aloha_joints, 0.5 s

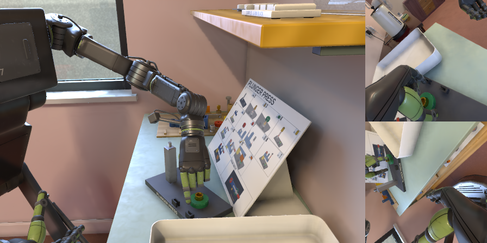R joints 15 32 -10 76 -80 93 -121, 402 -178 102, -37 91 17, 34 31 -89, 96, tips 15 -12 123, 21 106 124, 4 106 125, -13 107 122, -28 104 102. L joints 59 20 -65 59 81 -55 -39, 591 58 64, 0 0 -100, -42 91 0, 43, tips 15 -7 124, 15 -86 126, 6 -43 74, -10 -40 66, -21 -39 59. Torso joints 460. Base. Camera 859 -511 504, -41 83 -37, 90 43 -3
[1.038, 0.345, -1.138, 1.032, 1.413, -0.960, -0.673, 0.44, 0.015, -0.007, 0.124, 0.015, -0.086, 0.126, 0.006, -0.043, 0.074, -0.010, -0.040, 0.066, -0.021, -0.039, 0.059, 0.269, 0.563, -0.181, 1.327, -1.397, 1.629, -2.119, 1.00, 0.015, -0.012, 0.123, 0.021, 0.106, 0.124, 0.004, 0.106, 0.125, -0.013, 0.107, 0.122, -0.028, 0.104, 0.102, 0.460, 0.000, 0.000, 0.000]

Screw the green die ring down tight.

[1.015, 0.392, -1.173, 1.171, 1.170, -0.872, -0.205, 0.44, 0.015, -0.007, 0.124, 0.014, -0.086, 0.126, 0.006, -0.043, 0.074, -0.010, -0.040, 0.065, -0.021, -0.039, 0.060, 0.269, 0.563, -0.181, 1.326, -1.397, 1.629, -2.119, 1.00, 0.015, -0.012, 0.123, 0.021, 0.106, 0.124, 0.004, 0.106, 0.125, -0.013, 0.107, 0.122, -0.028, 0.104, 0.102, 0.460, 0.000, 0.000, 0.000]
